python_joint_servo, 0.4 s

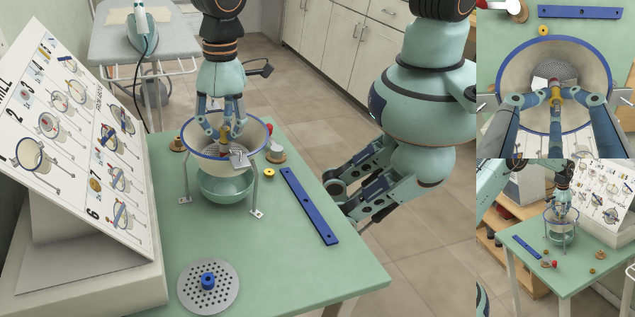R joints -36 43 73 -1 56 -47, 467 376 911, -4 6 -100, 12 99 6, 16, tips 0 -16 146, 15 8 146, -14 8 146. Torso joints 266. Camera 392 900 1263, 7 -78 -62, -99 -10 2
arm.servo_j([-0.631, 0.757, 1.281, -0.013, 0.984, -0.815])
arm.gripper.move(0.016)
arm.move_thumb(0.000, -0.016, 0.146)
arm.move_index(0.015, 0.008, 0.146)
arm.move_middle(-0.014, 0.008, 0.146)
torso.move(0.266)

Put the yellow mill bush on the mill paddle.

arm.servo_j([-0.630, 0.768, 1.280, -0.013, 0.974, -0.815])
arm.gripper.move(0.001)
arm.move_thumb(0.000, -0.004, 0.140)
arm.move_index(0.002, 0.000, 0.138)
arm.move_middle(0.001, 0.000, 0.138)
